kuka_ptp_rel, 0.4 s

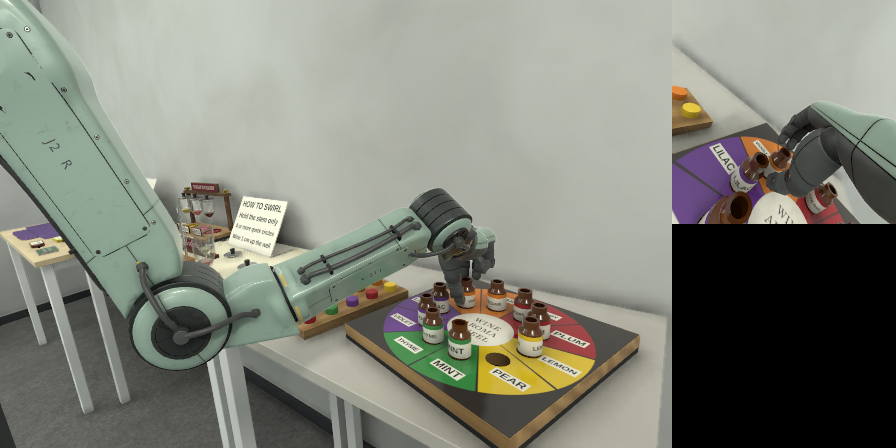R joints -7 13 93 35 -60 -41, 670 200 79, 25 23 -94, 69 64 34, 53, tips 20 19 149, 31 91 150, 8 92 150, -13 50 74. Torso joints 692. Base. Camera 307 -401 384, 19 95 -24, 97 -22 -8

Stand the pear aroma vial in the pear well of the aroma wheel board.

PTP_REL {A1 -3.07, A2 -1.61, A3 13.52, A4 -5.41, A5 -11.18, A6 8.74}
GRIP(58.5)
SET_index({index_x -0.2, index_y 1.0, index_z 0.0})
SET_ring({ring_x 0.0, ring_y -0.9, ring_z 3.0})
